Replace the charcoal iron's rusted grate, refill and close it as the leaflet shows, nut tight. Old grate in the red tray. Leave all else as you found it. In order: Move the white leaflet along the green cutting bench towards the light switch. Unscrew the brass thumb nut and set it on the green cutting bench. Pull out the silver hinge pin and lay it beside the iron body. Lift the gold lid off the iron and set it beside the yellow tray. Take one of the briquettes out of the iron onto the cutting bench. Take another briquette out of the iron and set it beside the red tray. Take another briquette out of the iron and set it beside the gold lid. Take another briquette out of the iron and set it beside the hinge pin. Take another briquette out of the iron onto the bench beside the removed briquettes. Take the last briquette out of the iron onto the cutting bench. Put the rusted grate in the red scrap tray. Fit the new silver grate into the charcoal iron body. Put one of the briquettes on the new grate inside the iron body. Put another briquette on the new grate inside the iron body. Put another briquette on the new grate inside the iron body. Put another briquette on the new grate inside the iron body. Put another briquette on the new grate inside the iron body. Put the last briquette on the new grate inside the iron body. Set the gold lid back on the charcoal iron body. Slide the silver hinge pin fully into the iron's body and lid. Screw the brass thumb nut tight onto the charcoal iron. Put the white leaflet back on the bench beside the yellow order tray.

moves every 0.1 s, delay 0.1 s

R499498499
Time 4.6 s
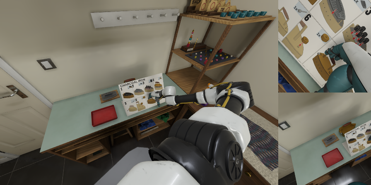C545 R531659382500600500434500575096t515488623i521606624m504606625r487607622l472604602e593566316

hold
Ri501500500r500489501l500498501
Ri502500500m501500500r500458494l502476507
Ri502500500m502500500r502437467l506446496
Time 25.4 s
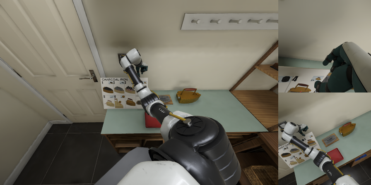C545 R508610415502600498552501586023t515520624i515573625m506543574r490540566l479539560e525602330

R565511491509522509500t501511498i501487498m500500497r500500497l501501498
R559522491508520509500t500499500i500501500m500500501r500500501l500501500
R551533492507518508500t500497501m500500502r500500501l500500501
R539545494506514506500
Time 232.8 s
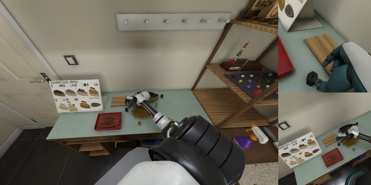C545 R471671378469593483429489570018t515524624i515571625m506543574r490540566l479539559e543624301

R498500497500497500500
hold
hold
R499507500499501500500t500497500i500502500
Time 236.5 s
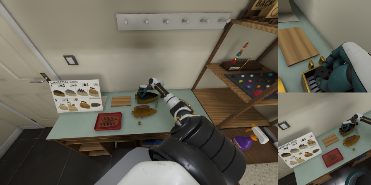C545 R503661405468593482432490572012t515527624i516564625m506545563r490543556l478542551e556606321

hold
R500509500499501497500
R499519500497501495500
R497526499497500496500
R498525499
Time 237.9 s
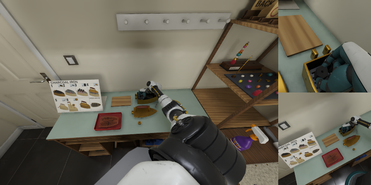C545 R502674406472594480431495573013t515527624i516564625m506545563r490543556l478542551e546607323

Rt500497500i500503500
Ri500502500
hold
Ri500502500m500499505r500498504l500499504
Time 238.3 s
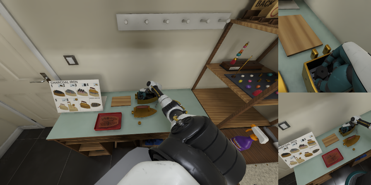C545 R502674406473594480431496573017t515524624i516567625m506545563r490543556l478542551e546607323

Ri500503500m500499506r500499503l500499503
R500492499m500500506r500498507l501498506
R500482499m500500506r500499504l501499503
R505470500501501499500m500499505r500500504l500500503
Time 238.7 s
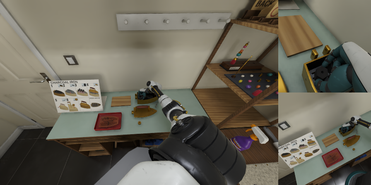C545 R502672406473594480432495573019t515524624i516570625m506544570r490541562l478540556e547607323

R513461501503502496500i499500500r500500502l500500502
R527463503507504492500m500500502r500500502
R540473506511506487500
R549485508513508484500r500500502l501500501
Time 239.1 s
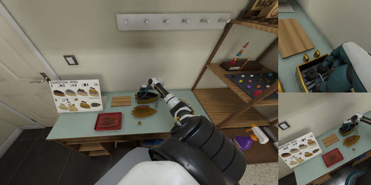C545 R512660408481598489435496576018t515524624i515570625m506543574r490541565l478539558e561605319

R552493510514509483500r500499501
R553498510514509483500r500499501
R553503510514508483500
R553505511514508483500
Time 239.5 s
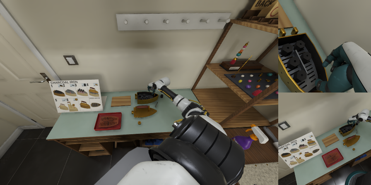C545 R532659413503600508443495582018t515524624i515570625m506544574r490540566l479540559e572601315

R553509511514508483500
R550514510514509483500
R546520509513508484500
R536523507511506488500
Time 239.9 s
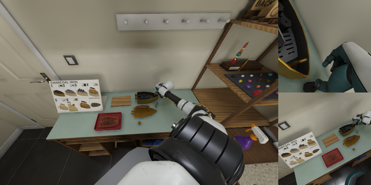C545 R553664418525594524451491586018t515524624i515570625m506544574r490540566l479540559e574603311

R523524504507504492500
R510518501
R502509500
hold
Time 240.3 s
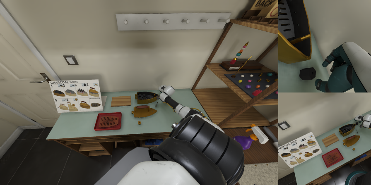C545 R559672420532590528453489588018t515524624i515570625m506544574r490540566l479540559e569608309

hold
hold
hold
R499507499500500499500t500498500i500502500
R498515500
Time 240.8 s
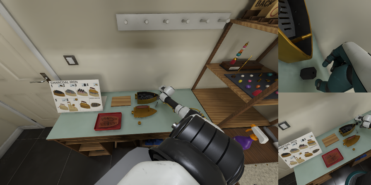C545 R559672420533590529453489588019t515523624i515571625m506544574r490540566l479540559e568608309

R498520499t500498500
R498516499
R499510498
hold
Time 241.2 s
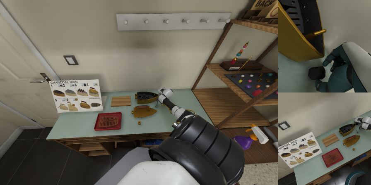C545 R559679420533590528453490588022t515522624i515572625m506544574r490540566l479540559e563611310

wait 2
R499498499
hold
Rt500505500i500495500
hold
Rt500505500i500495500
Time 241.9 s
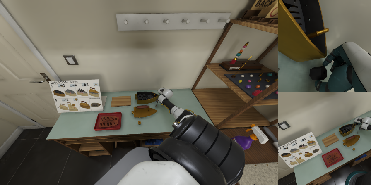C545 R559680420533590528453490588018t515524624i515570625m506544574r490540566l479540559e562611310

Rt500504500i500495500
Rt500504500
Rt500501500i500498500
Rt500506498i501493498m500500499r500500498l500500499
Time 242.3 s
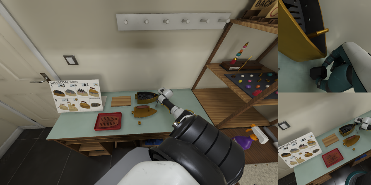C545 R559680420533590528453490588013t515527625i515566626m506544574r490540566l479540559e562611310

Rt501512496i502488496m500500497r500500497l500500497
R500492499t501513496i502487496r500500497
R500481499t501514496i502487496m500500497r500500497l501500498
R497466499500499500500m500500497r500500497l501501498
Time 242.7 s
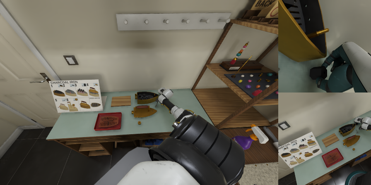C545 R559678420533590528453490588011t515528624i515564625m507544571r490540563l479540556e564611310

R492453498500498500500m500500497r500500497l501501498
R480450496500496500500m500500497r500500497l500500498
R466454495500493500500t502514497m500500497r500500497l500500498
R453467494500491500500
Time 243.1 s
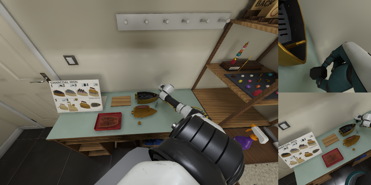C545 R554662420532590530450490586011t515528624i516564625m507544568r490540559l479540554e574604310

R445481494500489500500m500500497r500501498l500501498
R441494493500488500500
R441502494500488500500
R450508495500490500500m500501498r499501499l500501499
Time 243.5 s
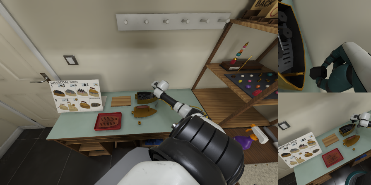C545 R534656417528590534438490578011t515528624i516564625m507544564r491541557l479541552e567610310

R464512496500493500500
R481511497500496500500
R493506498500498500500r500502499
hold
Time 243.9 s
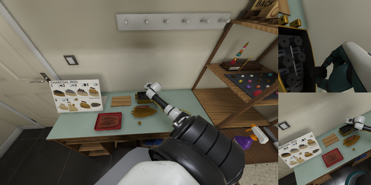C545 R522661416525590536432490572012t515528624i516564625m507545563r490541556l478542551e559615309

hold
hold
R501508498500500502500
R502518498500500504500
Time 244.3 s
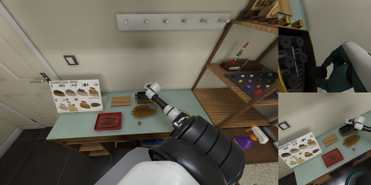C545 R522661417525590536431490572012t515528624i516564625m507545563r490543556l478542551e558615309

R502527498
R500525499
R499520499501500500500
R499514499
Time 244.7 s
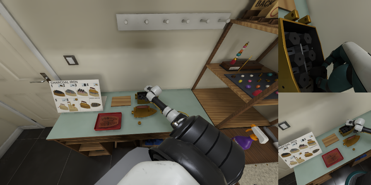C545 R523671416522591536432488572012t515528624i516564625m507545563r490543556l478542551e555617308

R500507499
hold
hold
Rt501511497i501491498
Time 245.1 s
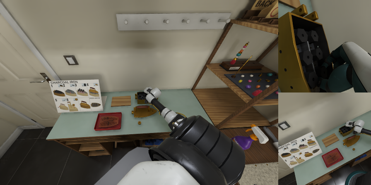C545 R523674416522590537432487572012t515528624i516564625m507545563r490543556l478542551e554617307

Rt500504499i500497499
Rt500499500i500501500
Rt500496500i500503500
Rt500496500i500503500
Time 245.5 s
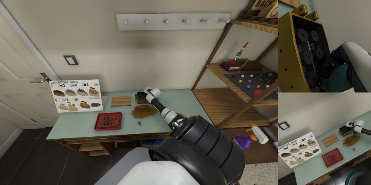C545 R523674416522590537432487572014t515527624i515567625m507545563r490543556l478542551e554617307

R499498499
Rt500498500m500499503r500498502l500499502
Ri500501500m500499506r500499504l500499503
R499496499r500497505l501498506
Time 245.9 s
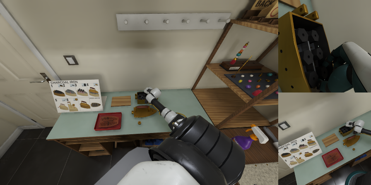C545 R523674416522590537432487572018t515524624i515569625m507544566r490542558l478541553e554617307

R499486499i500501500m500500506r500499506l500499504
R500474499m499500506r500500504l500500503
R500461499r500501503l500500502
R500458499r500500502
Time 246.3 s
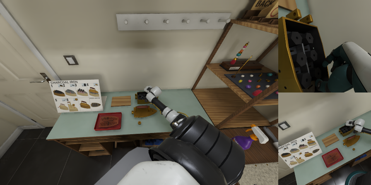C545 R523666416522590537432487572019t515524624i515571625m506544573r490541564l478540557e558615308

R499477499r500500502
R500502499m500500501l500500501
R499513499r500500501
R499506500
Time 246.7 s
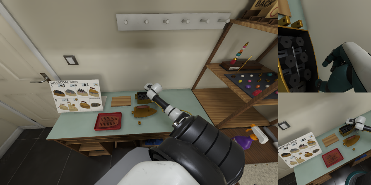C545 R523663416522591537432487572019t515523624i515571625m506543574r490541565l478540559e559614308

Rl501499501
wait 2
Rt500499500i500501500m500500501
Rt500491502i501510502m500501510
Rt500479502i502519502m499514535
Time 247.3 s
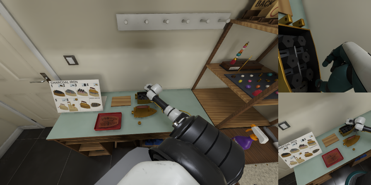C545 R523663416522590537432487572020t515523624i515572625m506543575r490541566l479539560e559615308

Rt501472500i505528500m498537547
Rt501474497i507524497m499557537
Ri506515497m501543516
Rm502526502
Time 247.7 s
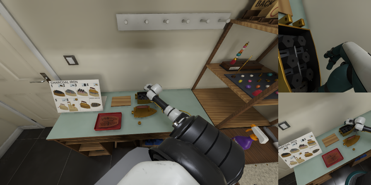C545 R523663416522590537432487572088t515492624i521601626m504588626r490541566l479539560e559615308

Rm502512499
hold
R498495496499501501500t500511501i500486501m500488500
R497488490498504502500m500488500
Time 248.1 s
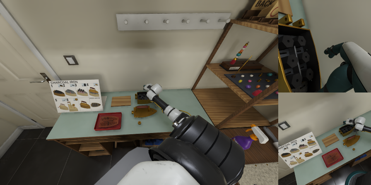C545 R523663416522590537432487572096t515489623i523605624m506605625r490541566l479539560e559614308

R493483479496509505500t500514501i500487500m500488500
R488481466494514508500t500512500i500489500m500488500
R484483456492519510500t500512500i500488500m500488500
R483486451490521511500t500512500i500488500m500488500
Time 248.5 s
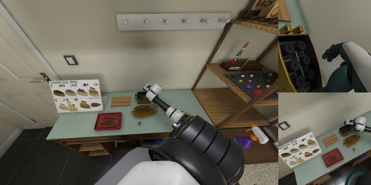C545 R519658407519594529443487581066t515506625i523586626m506587625r490541566l479539560e565615303

R482489450489522512500t500511500i500494500m500490500
R482491449489522512500t500503500i500495500m500495500
R482494450489522512500t500502500m500496500
R483498451490522512500t500499500i500499500m500499500
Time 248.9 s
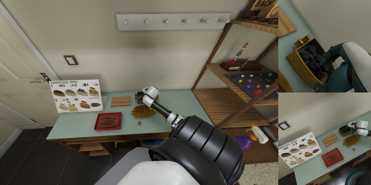C545 R513654388509599512470492595045t515516625i523576626m506576625r490541566l479539560e566618296

R485503459491518510500t500505499i500498499m500497499r500500499l500500499
R489508471494513507500t500503500i500499500m500499500r500499500l500500501
R493509484496507503500t500505500i500497500m500497500r500500499l500500499
Rt500499500i500501500m500501500r500500501l500500501
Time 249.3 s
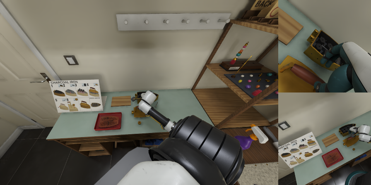C545 R508656374499600501492499600040t516519624i523574625m506574625r490540566l479539560e561623288

R498501498t499500500i501501500m500501500
hold
hold
hold
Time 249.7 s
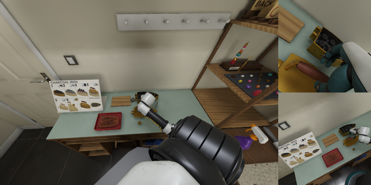C545 R507657372499600500493500600040t515519624i524575625m506574625r490540566l479539560e561624287

Rl500500499
hold
R498498500
hold
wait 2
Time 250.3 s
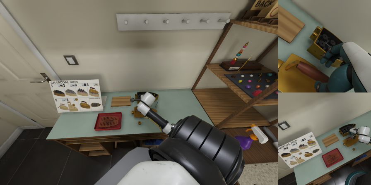C545 R507657373498600500493500600040t515519624i524575625m506574625r490540566l479539559e560624287

R499508500t500501500
R499517500500499501500t501506499i499498500m500498500r500500499
R499522500t500501500i499500500m500500501
R499518499t500505500i499497500m500498500
R499510499t500499500i500499500m500499500r500500501
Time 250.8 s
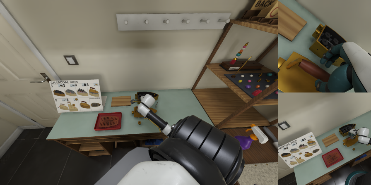C545 R507663373498600500492500600037t515522624i523574625m506574626r490540566l478539559e559625285

R499504499t500499500
hold
hold
hold
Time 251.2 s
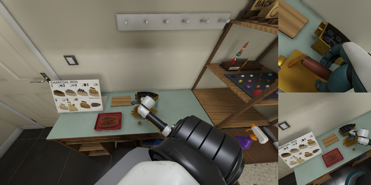C545 R507666373498600500492500600036t515522624i523573625m506572625r490540567l478539559e559625284

Rt500504500i500495500m500495500
hold
Rt500504500i500495500m500495500
Rt500504500i500495500m500495500
Ri500495500m500495500
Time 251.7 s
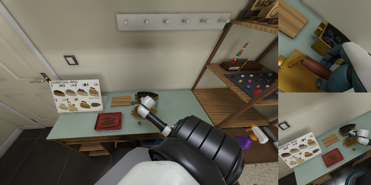C545 R507665373498600500492500600025t515527624i523566625m506566625r490540567l478539559e559625284

Rt500504500i500495500m500495500
Rt500504499i500498499m500497499r500500499
Rt501516495i499493497m500493496r500500497l500500498
Rt503527490i498487495m499488494l501500497
Rt503529488i498486495m499486493r500500497
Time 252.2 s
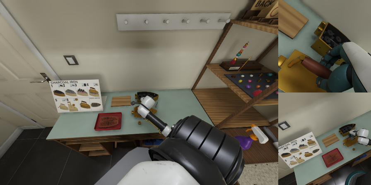C545 R507666373498600500492500600019t515530624i523564625m506564625r490540564l479539557e559625284

Rt503528489i498485495m499485494r500500497l501501497
Rr500500497
Rr500500497l500500498
Rr500500497l500500498
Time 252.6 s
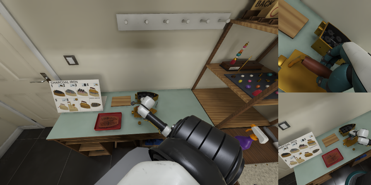C545 R507666373498600500492500600018t515530624i523563625m506563625r491540561l479540554e559626284

hold
Rt503528489r500501497l500501498
hold
R499496500
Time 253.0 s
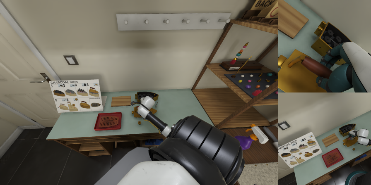C545 R507666373498600500492500600018t515530624i523563625m506563625r491541557l479541552e559626284

Rr499501499l500501499
R500496500
hold
Rr500502499
R499496499
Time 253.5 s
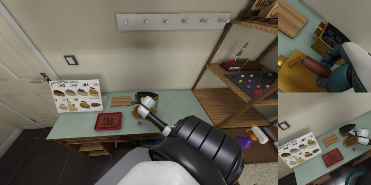C545 R507666373498600500492500600018t515530624i523563625m506563625r490543556l478542551e559625284

R499494499
R499486499
R499476500
R500462503501500500500
R501450506502500500500
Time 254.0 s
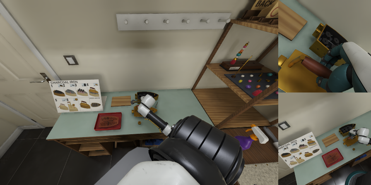C545 R507659373498600500493500600019t515530624i523563625m506563625r490543556l478542551e561624286

R503444515503500500500
R505447524505501500500
R508457535506501500500
R509466542508501500500
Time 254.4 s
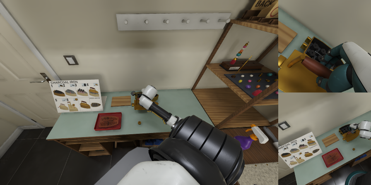C545 R509641382497600506493494600019t515530624i523563625m506563625r490543556l478542551e568615299

R511477548509501500500
R511486549510502500500
R509501544509502501500
R506513536507501501500
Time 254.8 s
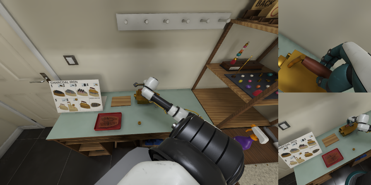C545 R513637400497599517495483598018t515530624i523563625m506563625r490543556l478542551e567611307

R503519525505500500500
R500517515
R499508506
R499502500
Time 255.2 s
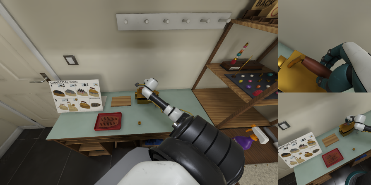C545 R514644408497598520495480598019t515530624i523563625m506563625r490543556l478542551e561614307

hold
hold
hold
hold
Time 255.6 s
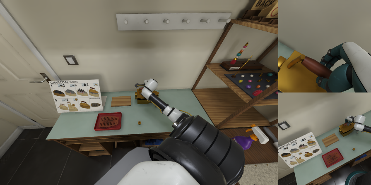C545 R514645408497598520495479598018t515530624i523563625m506563625r490543556l478542551e560615307

hold
hold
hold
R500497497
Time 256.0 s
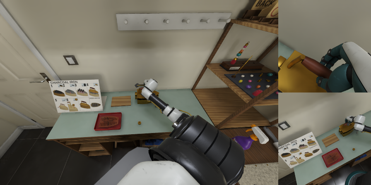C545 R514645408497598520495480598018t515530624i523563625m506563625r490543556l478542551e560615307

R500498497
R500499497
hold
hold
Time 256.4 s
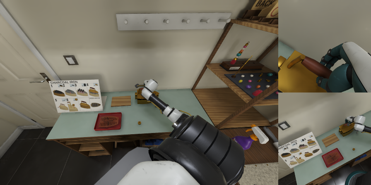C545 R514646408497598520495479598018t515530624i523563625m506563625r490543556l478542551e560615306

hold
R500498498
R499500499
R499502499
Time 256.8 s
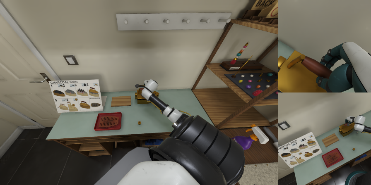C545 R514646408497598520495480598018t515530624i523563625m506563625r490543556l478542551e560615306

R499501499501499500500
R500499497501498500500
R501497496
R501496496500498500500
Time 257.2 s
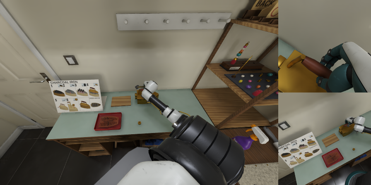C545 R514648408497598521494479598018t515530624i523563625m506563625r490543556l478542551e561616305

R501497497500498500500
R500498498
R499499499499500500500
R499500501496501500500
